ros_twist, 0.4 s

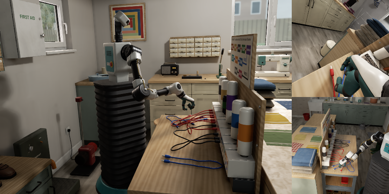R 358 -403 57, 2 -6 -100, 96 -28 4, 11, tips 17 29 106, 18 65 108, 6 43 74, -10 40 66, -22 39 59. Base. Camera -931 -1746 593, 54 81 -22, 83 -56 -4

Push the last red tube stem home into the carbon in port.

twist: {linear: {x: 0.005, y: 0.000, z: 0.000}, angular: {x: -0.19, y: 0.01, z: 1.07}}
gripper: {position: 0.011}
thumb: {thumb_x: 0.000, thumb_y: 0.000, thumb_z: 0.000}
index: {index_x: 0.000, index_y: 0.000, index_z: 0.000}
middle: {middle_x: 0.000, middle_y: 0.000, middle_z: 0.000}
ring: {ring_x: 0.000, ring_y: 0.000, ring_z: 0.000}
little: {little_x: 0.000, little_y: 0.000, little_z: 0.000}
cmd_vel: {linear: {x: 0.000, y: 0.000}, angular: {z: 0.000}}
